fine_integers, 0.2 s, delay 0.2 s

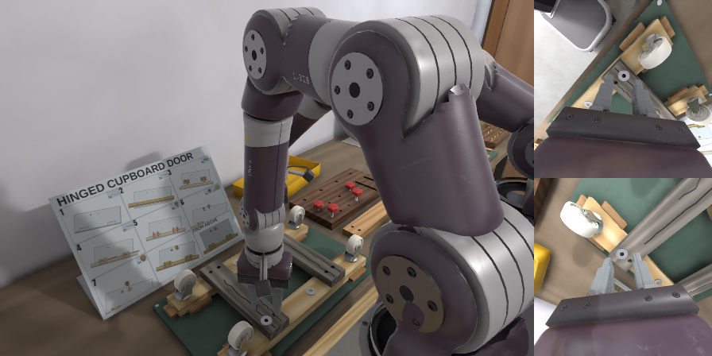R 570 -105 94, 0 0 -100, -82 57 0, 35. L 371 120 93, 0 0 -100, 82 57 0, 34. Base. Camera 7 446 636, 65 -60 -47, -69 -72 -3
57004,-10525,9362,-14473,27846,-54,3539,37084,11998,9311,-14556,-27812,0,3448,0,0,0

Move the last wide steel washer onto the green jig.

57406,-10560,6269,-14422,27750,24,3539,37200,12171,6338,-14673,-27736,11,3448,-4,28,0
